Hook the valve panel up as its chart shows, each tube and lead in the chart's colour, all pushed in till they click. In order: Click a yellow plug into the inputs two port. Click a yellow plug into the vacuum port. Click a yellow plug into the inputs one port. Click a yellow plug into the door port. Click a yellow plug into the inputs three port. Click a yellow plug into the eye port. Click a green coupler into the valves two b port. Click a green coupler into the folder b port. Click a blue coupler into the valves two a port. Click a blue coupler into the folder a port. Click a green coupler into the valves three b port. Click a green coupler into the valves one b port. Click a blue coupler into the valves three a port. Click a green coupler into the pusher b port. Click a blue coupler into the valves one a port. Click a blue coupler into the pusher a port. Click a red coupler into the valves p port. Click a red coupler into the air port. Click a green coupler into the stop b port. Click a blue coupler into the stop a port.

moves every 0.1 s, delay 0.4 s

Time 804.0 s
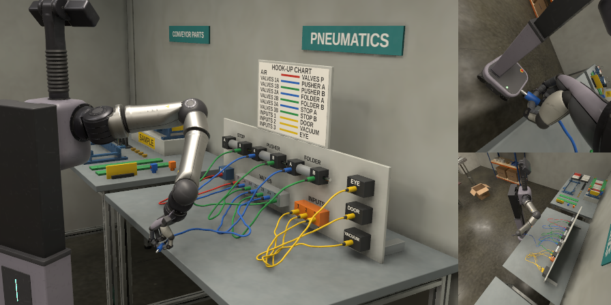C513 R455654597510599496415510551002t515528589i516547591m505538553r491536547e473563649

R508491495493478497500
R508491495493478497500i505479482r500501500
R508492494494479496500
R508492494494479496500
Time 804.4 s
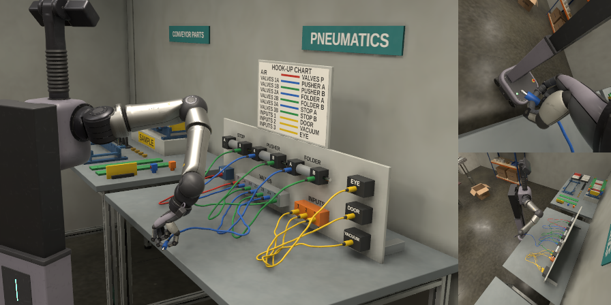C513 R458651594513599491405515527002t515528589i516547591m505538553r491536547e472562656

R508492493494479496500
R508491493494479495500
R507491493495479495500
R507491494495479495500
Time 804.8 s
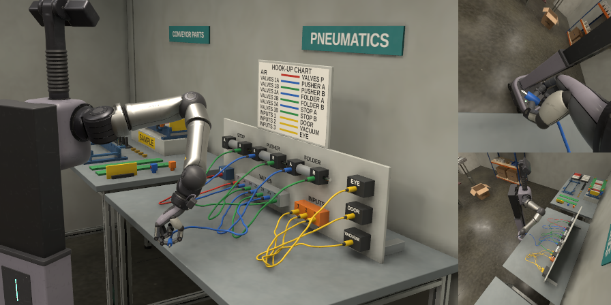C513 R462648592521597488402521497002t515528589i516547591m505538553r491537547e471559661

R507492494496479494500
R508492493496479494500
R508492493497479493500
R508492493497479493500
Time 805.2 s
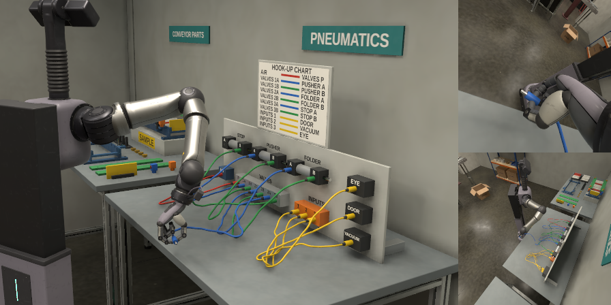C513 R465646589529595488407525472002t515528589i516547591m505538553r491537547e469555664

R510492496496480494500
R514492502495481494500
R522492512493483494500
R530491523490485493500
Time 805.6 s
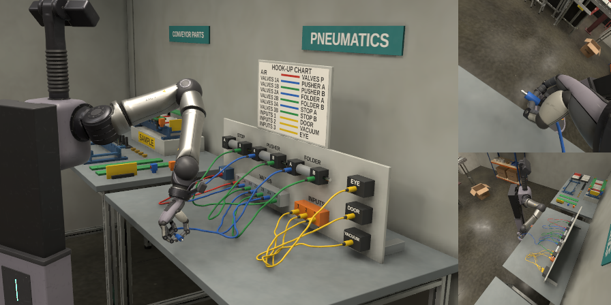C513 R468643587538592492418530451002t515528589i516547591m505538553r491537547e467546659

R536492531488486492500
R540492536488487491500
R541492538488487491500e491490511
R539491539489487491500e493496521
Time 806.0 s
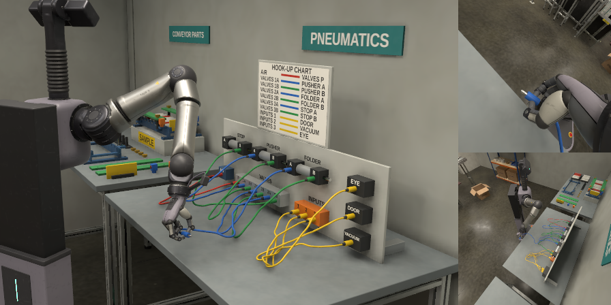C513 R474641588546589496433531433002t515528589i516547591m505538553r491537547e462536655

R532489543489488493500e492500534
R521486548490489495500
R509483552491491499500
R500481555491492501500t503521488
